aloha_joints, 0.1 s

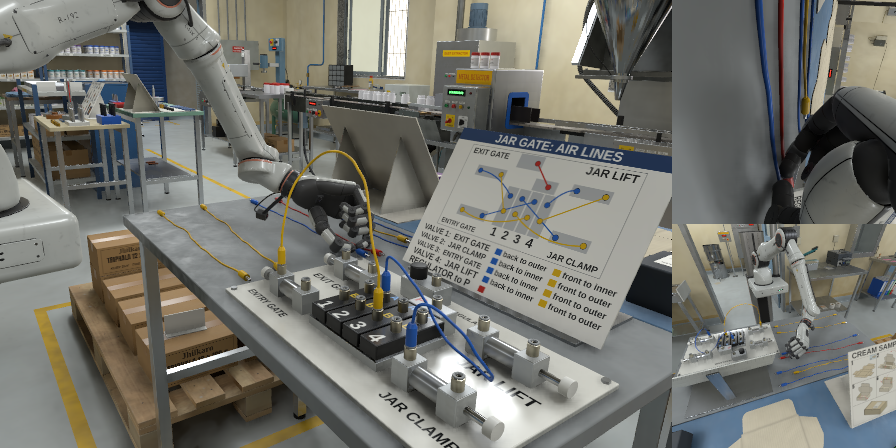R joints -13 62 87 -111 65 60, 734 -77 7, -9 -81 -58, 99 -11 1, 0, tips 24 53 155, 26 80 157, 9 61 105, -14 57 94, -30 56 85. Torso joints 582. Base. Camera -2 -849 390, 63 72 -29, 76 -65 2
[-0.234, 1.074, 1.516, -1.945, 1.130, 1.043, 0.00, 0.024, 0.053, 0.155, 0.026, 0.080, 0.157, 0.009, 0.061, 0.105, -0.014, 0.057, 0.094, -0.030, 0.056, 0.085, 0.582, 0.000, 0.000, 0.000]

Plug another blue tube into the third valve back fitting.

[-0.234, 1.077, 1.516, -1.943, 1.130, 1.040, 0.00, 0.024, 0.056, 0.155, 0.027, 0.074, 0.156, 0.009, 0.062, 0.106, -0.014, 0.057, 0.094, -0.030, 0.056, 0.085, 0.581, 0.000, 0.000, 0.000]
